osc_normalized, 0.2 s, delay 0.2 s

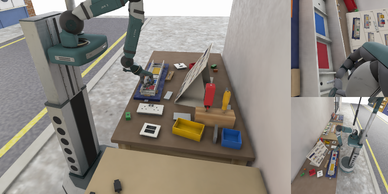R 383 210 57, 25 -14 -96, 61 80 4, 0, tips 18 36 106, 19 54 109, 6 45 65. Base. Camera 728 -828 688, -28 79 -54, 95 32 -3

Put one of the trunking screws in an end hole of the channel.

[0.001, -0.007, -0.011, 0.024, 0.000, -0.017, 1.00, 0.000, 0.000, 0.000, 0.000, 0.000, 0.000, 0.000, 0.000, 0.000, 0.000, 0.000, 0.000]
